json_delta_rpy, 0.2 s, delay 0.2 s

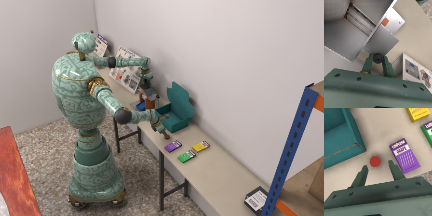R 384 -477 60, 48 -9 -87, -17 -99 1, 59. L 527 6 143, 1 -1 -100, -43 90 -1, 27. Base. Camera -441 -1697 1344, 44 68 -59, 84 -55 0

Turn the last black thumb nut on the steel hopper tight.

{"left": {"position": {"x": 0.5, "y": 0.3, "z": -0.1}, "rotation": {"roll": 0.1, "pitch": -0.5, "yaw": -23.1}, "grip": 0.13}}
